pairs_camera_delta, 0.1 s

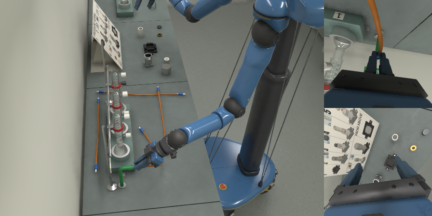R -116 -621 2252, -39 62 69, 72 -26 64, 94. L -102 245 1569, -74 54 40, 13 69 -71, 13. Base. Camera 2213, 1 -72 -70

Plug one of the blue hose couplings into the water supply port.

R: position x=+0 y=+0 z=+1 | L: position x=+2 y=-1 z=+0 rotation rx=+0.0 ry=+0.1 rz=+0.0 grip=+25 | base forward=+0 left=+0 turn_left=+0.1
